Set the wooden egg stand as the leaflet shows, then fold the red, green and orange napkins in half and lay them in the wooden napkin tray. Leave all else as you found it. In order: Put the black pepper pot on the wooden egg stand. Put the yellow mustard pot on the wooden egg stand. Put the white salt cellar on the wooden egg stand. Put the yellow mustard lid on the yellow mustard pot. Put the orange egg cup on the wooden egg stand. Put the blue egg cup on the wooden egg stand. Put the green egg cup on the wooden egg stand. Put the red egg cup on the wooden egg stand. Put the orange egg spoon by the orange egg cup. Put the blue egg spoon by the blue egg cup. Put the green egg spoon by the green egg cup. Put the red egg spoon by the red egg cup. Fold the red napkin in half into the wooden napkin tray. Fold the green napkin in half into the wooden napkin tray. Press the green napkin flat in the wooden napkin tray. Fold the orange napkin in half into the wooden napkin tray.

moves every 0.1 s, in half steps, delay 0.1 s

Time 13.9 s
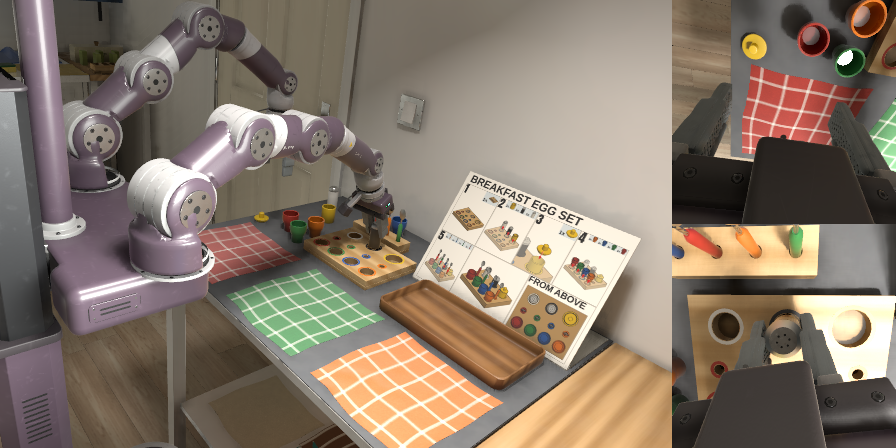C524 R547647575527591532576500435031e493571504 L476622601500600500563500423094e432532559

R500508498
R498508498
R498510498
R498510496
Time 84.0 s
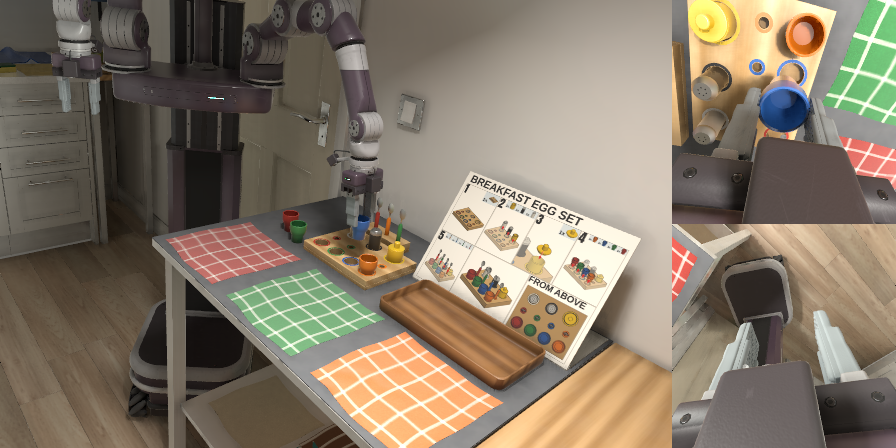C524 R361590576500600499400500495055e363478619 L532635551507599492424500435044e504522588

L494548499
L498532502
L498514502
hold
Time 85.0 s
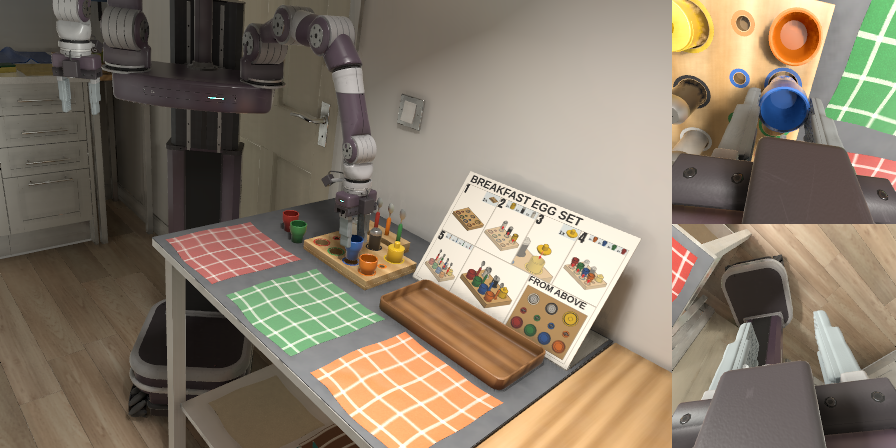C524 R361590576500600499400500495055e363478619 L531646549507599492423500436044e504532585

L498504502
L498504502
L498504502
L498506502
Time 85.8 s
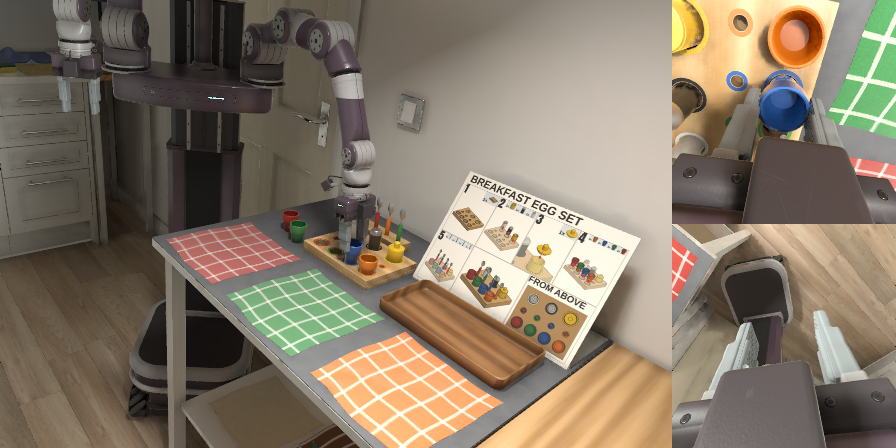C524 R361590576500600499400500495055e363478619 L531649549507599493423500436044e504535585

L498506502
L498508502
L498508502
L498506502
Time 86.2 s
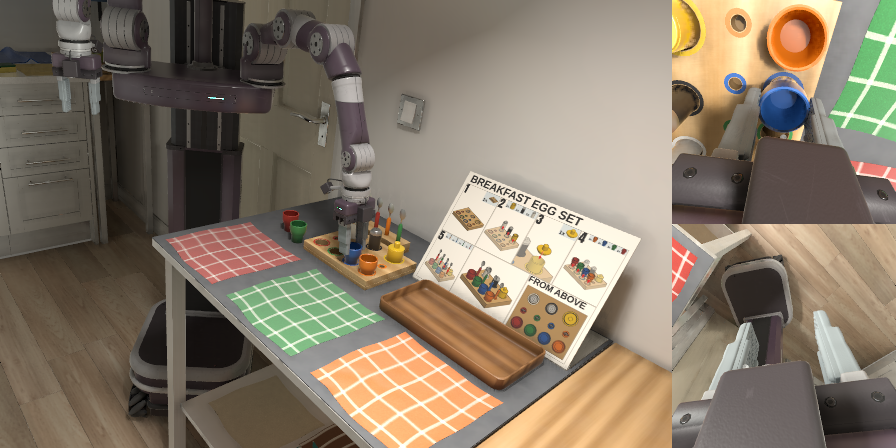C524 R361590576500600499400500495055e363478619 L531652550507599493423500436044e505536585

L498506502
L498506502
L498504502
L498498502
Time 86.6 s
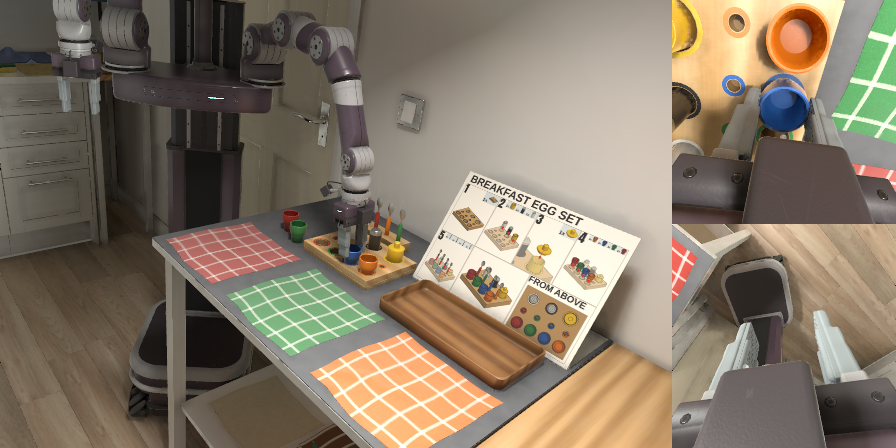C524 R361589576500600499400500495055e363478619 L531653550507599492423500436044e505538585

hold
hold
hold
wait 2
L500498500498500500520
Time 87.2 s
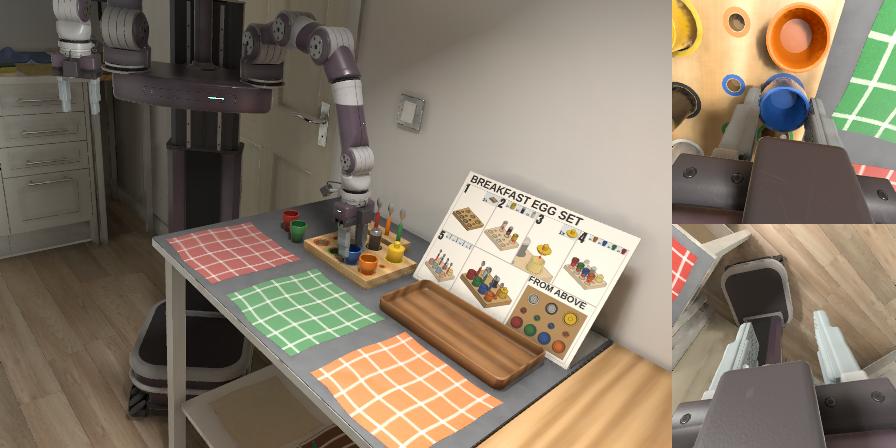C524 R361590576500600499400500495055e363478619 L531653550507599492423500436044e505538585

hold
hold
hold
L498492502
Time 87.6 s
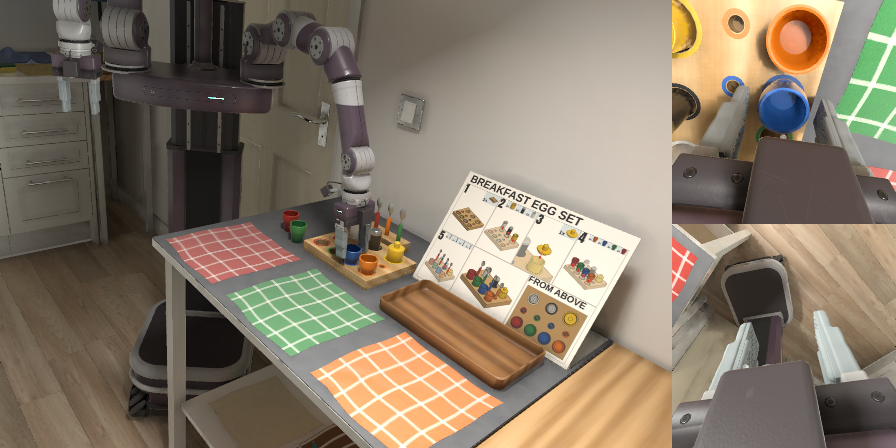C524 R361590576500600499400500496055e363478619 L531653549507599492423500436064e505538585

L498476502
L495460506
L483446517502500500500
L466444531
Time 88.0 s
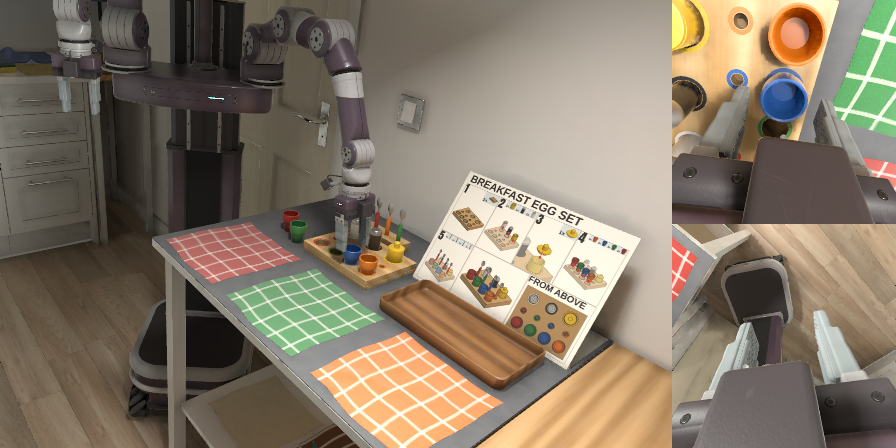C524 R361590576500600500400500495055e363478619 L530647550507599492423500436064e505534585

L450466548504500504500
L437488562
L433498566506500503500
L433498566506500505500
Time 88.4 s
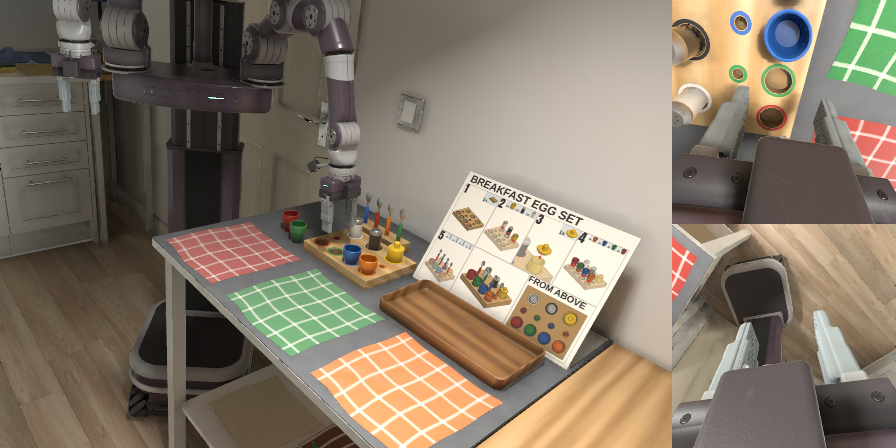C524 R361590576500600500400500496055e363478619 L519642561506600494423500436064e501522588

L432500568506500505500
L434500568504500504500
L432498568504500504500
L435500562504500506503
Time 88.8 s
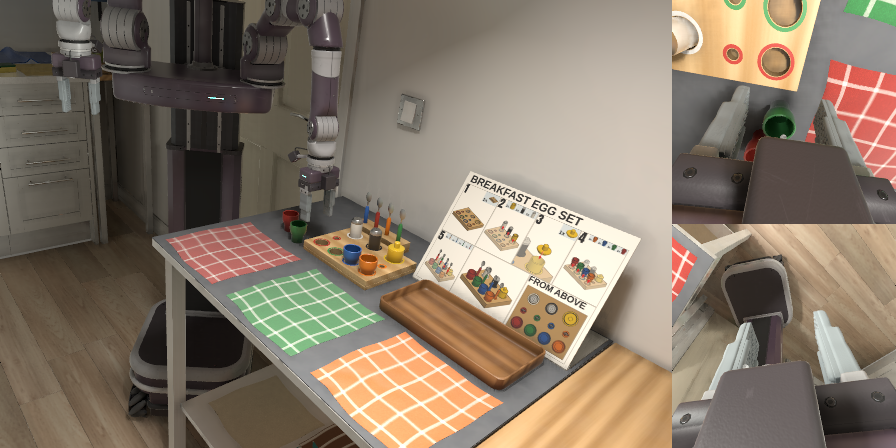C524 R361590576500600500400500495055e363478619 L505642575503600497423500436064e496517589

Re500500498 L448512551504500504500e475510514
L463524539
L482528522502500502500
L495524508
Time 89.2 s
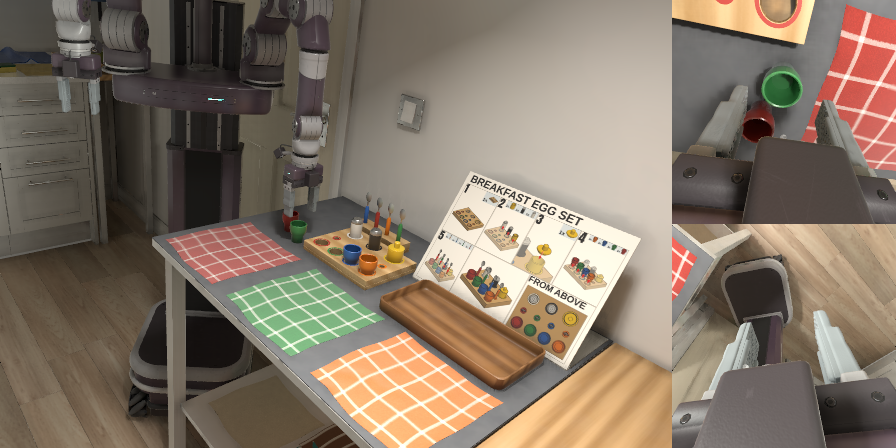C524 R361590576500600500400500496055e363478619 L495645584500600499423500436067e491519593

hold
hold
hold
L498510502500500500496
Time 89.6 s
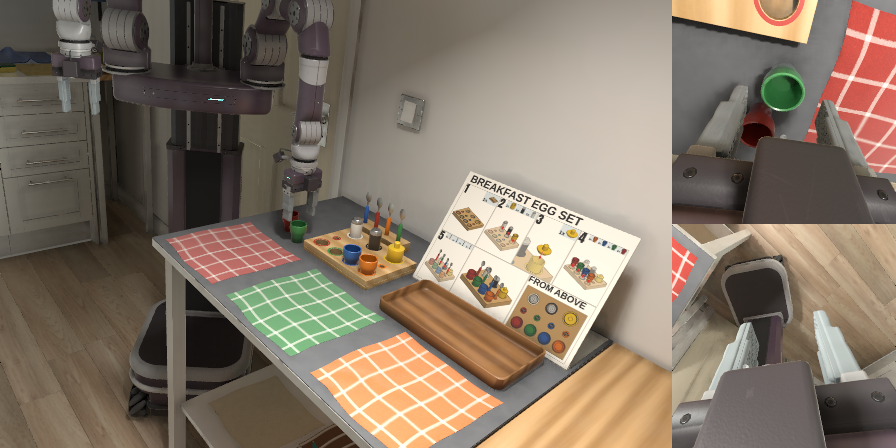C524 R361590576500600500400500496055e363478619 L496648584500600500423500436067e491522592

L498524502500500500493
L500530502
L500528502
L500524502e507524489
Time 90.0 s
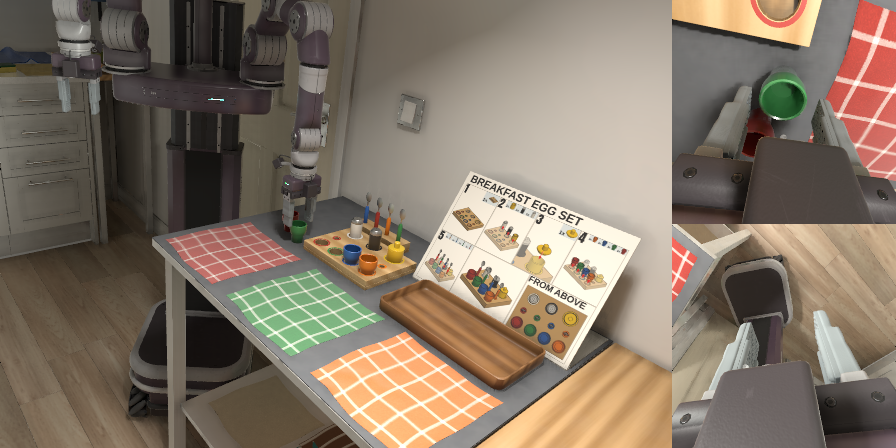C524 R361590576500600499400500496055e363478619 L495653584500600500423500436060e492526591

L498518502
L498508502
L498502502498500500497
hold
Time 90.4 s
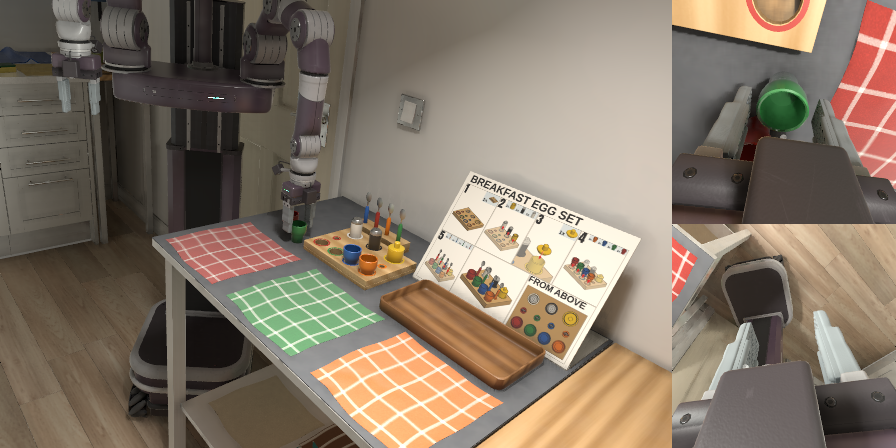C524 R361590576500600500400500495055e363478618 L495656584500600500423500436060e492530589

L500498502500500500460
L500498502500500500460
L500500502500500500490
L498498502500500500490
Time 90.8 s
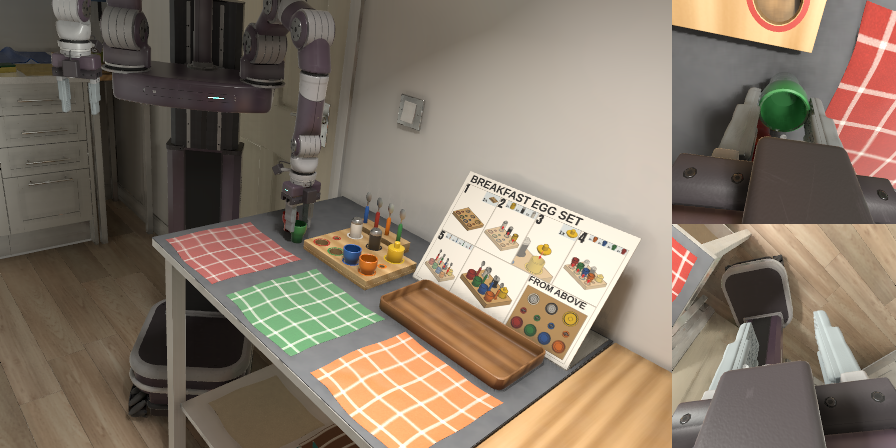C524 R361590576500600499400500495055e363478618 L495656584500600500423499436044e493530589

L498498502500500500490
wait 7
L500498502
hold
hold
hold
L500482500
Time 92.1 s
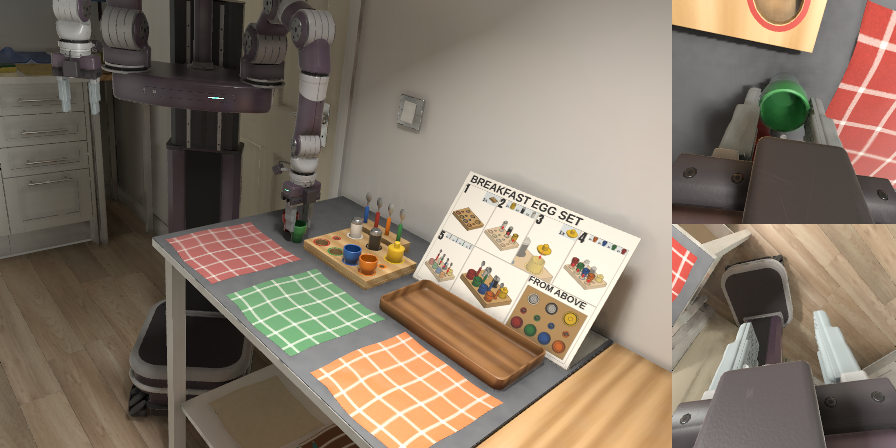C524 R361590576500600499400500495055e363478618 L495656584500600500423500436044e493530589

L500462500
L506442496
L513432489
L523448482
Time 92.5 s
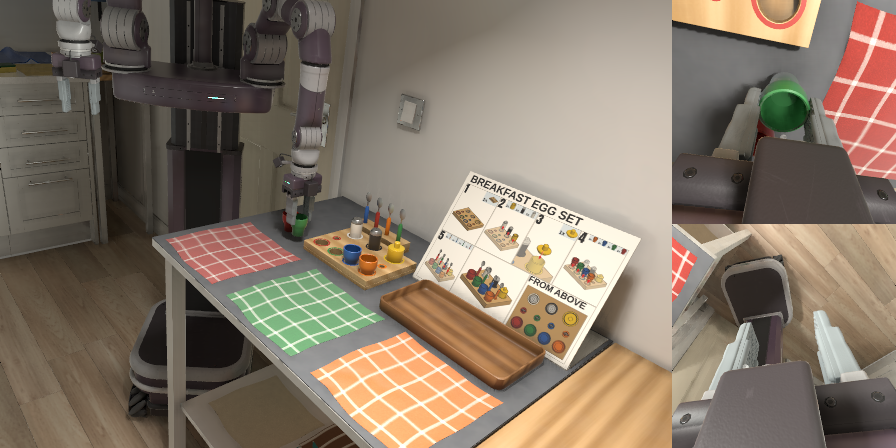C524 R361590576500600500400500495055e363478618 L496649584500600499423500436044e492523590

L530474473
L535490469
L545494460
L554494451
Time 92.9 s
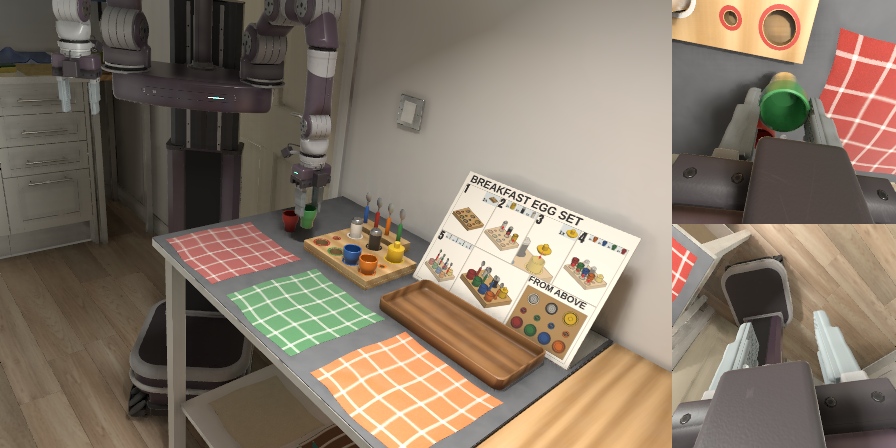C524 R361590576500600499400500495055e363478618 L502642578500600500423500436044e496517589

L560496447
L564496444
L556502449
L545510460
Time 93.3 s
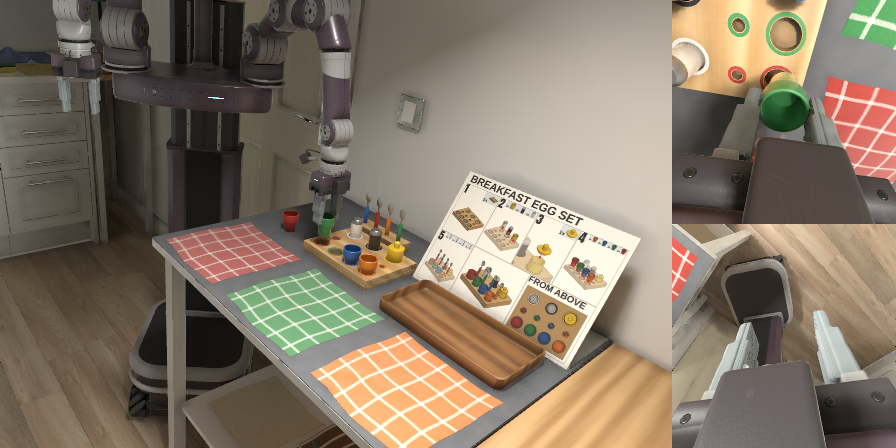C524 R361590576500600499400500495055e363478618 L515641567499600500423499436044e501520588

L528518476
L511522491
L500516500
hold
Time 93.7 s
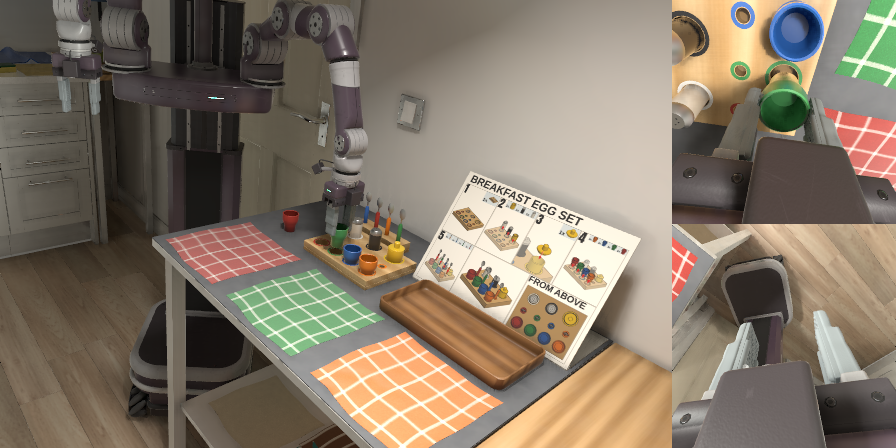C524 R361590576500600499400500495055e363478618 L521645561499600500423499436044e503527587

hold
L498498502
hold
L498500502
L498502502
